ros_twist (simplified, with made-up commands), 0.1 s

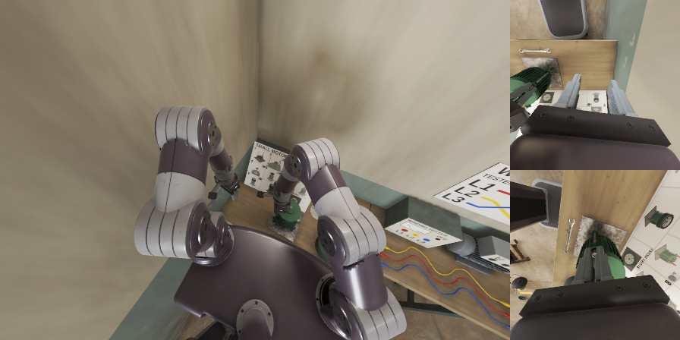R 337 46 192, 0 0 -100, 92 39 0, 9. L 284 264 298, 0 0 -100, 28 96 0, 50. Base. Camera 9 29 986, 52 21 -83, 38 -92 0

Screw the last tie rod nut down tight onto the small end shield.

right_twist: {linear: {x: 0.000, y: -0.001, z: 0.000}, angular: {x: 0.07, y: 0.00, z: -1.86}}
right_gripper: {position: 0.016}
left_twist: {linear: {x: 0.000, y: 0.000, z: 0.000}, angular: {x: 0.00, y: 0.00, z: 0.00}}
left_gripper: {position: 0.050}
cmd_vel: {linear: {x: 0.000, y: 0.000}, angular: {z: 0.00}}
